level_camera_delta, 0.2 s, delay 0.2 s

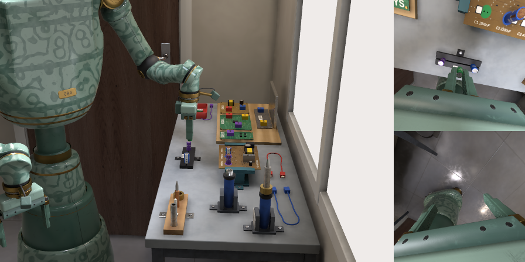R -450 703 1012, 0 100 0, -70 0 -71, 110. L -22 587 1410, 0 100 0, -6 0 -100, 15. Base. Camera 1501, 0 38 93, 100 0 0

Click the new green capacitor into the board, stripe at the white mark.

R500500500 L588478479500500500485
